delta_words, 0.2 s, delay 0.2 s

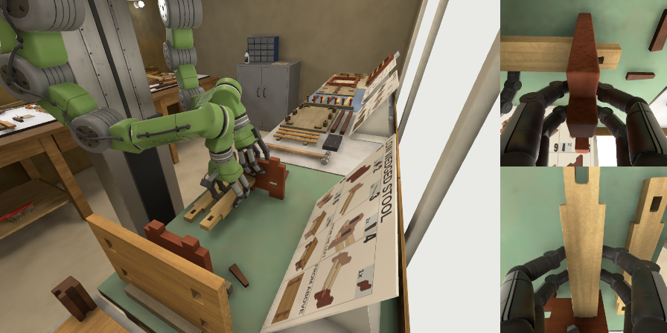R -74 428 525, 6 99 10, -88 0 48, 37, tips 19 -26 146, 18 27 146, -18 27 146, -18 -26 146. L 19 388 618, 37 91 -20, 49 0 87, 11, tips 19 13 146, 18 -14 146, -18 -14 145, -18 13 145. Base. Camera 485, -2 52 85, 100 4 0

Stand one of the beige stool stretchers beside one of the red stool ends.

R right 1 up 1 away 1 tipaway 0 close 1t500499500i500501501m500501501r500499501 L down 2 tipaway 0 close 11t500470481i500543471m500542471r500459472 B500500500
